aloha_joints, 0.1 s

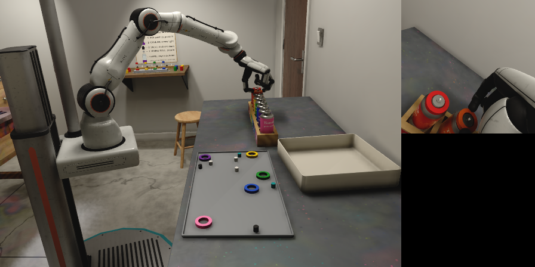R joints -17 36 76 -48 48 46, 809 162 123, 3 -2 -100, 94 -34 4, 21, tips 24 38 155, 24 95 157, 9 64 89, -14 61 79, -31 60 72. Torso joints 481. Base. Camera 142 -1244 517, 23 90 -36, 96 -27 -6
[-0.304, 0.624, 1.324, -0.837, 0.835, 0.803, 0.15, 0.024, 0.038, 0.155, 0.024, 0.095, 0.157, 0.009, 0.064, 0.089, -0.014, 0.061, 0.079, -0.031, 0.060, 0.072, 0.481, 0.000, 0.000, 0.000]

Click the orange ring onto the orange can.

[-0.305, 0.625, 1.330, -0.841, 0.828, 0.813, 0.04, 0.024, 0.040, 0.154, 0.024, 0.093, 0.156, 0.009, 0.064, 0.088, -0.014, 0.061, 0.080, -0.031, 0.060, 0.072, 0.481, 0.000, 0.000, 0.000]
